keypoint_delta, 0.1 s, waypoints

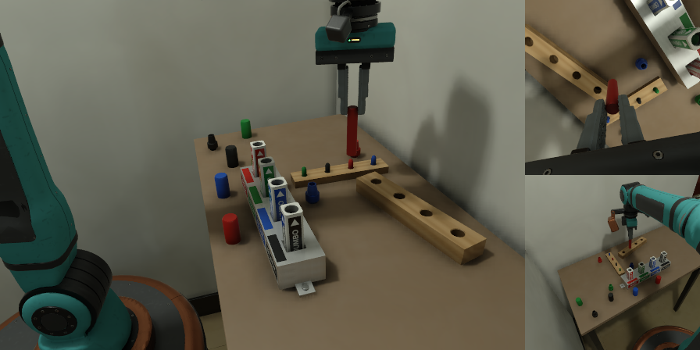R 127 212 576, 0 100 0, -97 0 23, 16. Camera 402, -4 49 87, 100 9 0

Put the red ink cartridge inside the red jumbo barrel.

R415480533494500501503500500
